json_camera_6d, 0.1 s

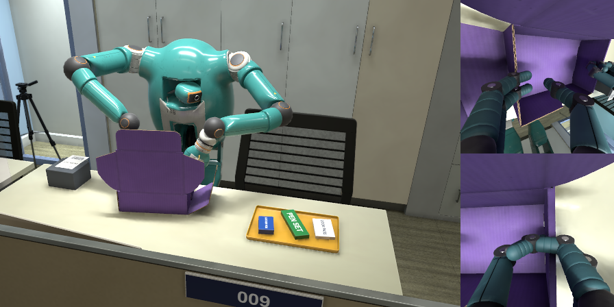R -359 126 1438, -1 100 7, -100 -2 5, 0, tips 0 8 132, 12 -21 95, -12 28 144. L -170 102 1429, -50 80 33, -86 -49 -13, 18, tips 0 19 146, 12 -17 147, -12 -15 146. Base. Camera 762, 2 -91 -41
{"right": {"position": [-0.359, 0.126, 1.438], "rotation": [-0.048, 0.068, -0.997, -0.999, -0.017, 0.047], "gripper": 0.000, "thumb": [0.000, 0.008, 0.132], "index": [0.012, -0.021, 0.095], "middle": [-0.012, 0.028, 0.144]}, "left": {"position": [-0.170, 0.102, 1.429], "rotation": [-0.058, 0.344, -0.937, -0.864, -0.488, -0.125], "gripper": 0.018, "thumb": [0.000, 0.019, 0.146], "index": [0.012, -0.017, 0.147], "middle": [-0.012, -0.015, 0.146]}, "base": [0.000, 0.000, 0.000]}

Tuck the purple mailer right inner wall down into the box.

{"right": {"position": [-0.359, 0.145, 1.447], "rotation": [-0.067, 0.083, -0.994, -0.997, 0.020, 0.069], "gripper": 0.003, "thumb": [0.000, -0.016, 0.144], "index": [0.012, -0.022, 0.100], "middle": [-0.012, 0.046, 0.145]}, "left": {"position": [-0.171, 0.110, 1.434], "rotation": [-0.055, 0.355, -0.933, -0.862, -0.489, -0.135], "gripper": 0.025, "thumb": [0.000, 0.019, 0.146], "index": [0.012, -0.022, 0.148], "middle": [-0.012, -0.025, 0.148]}, "base": [0.000, 0.000, 0.000]}
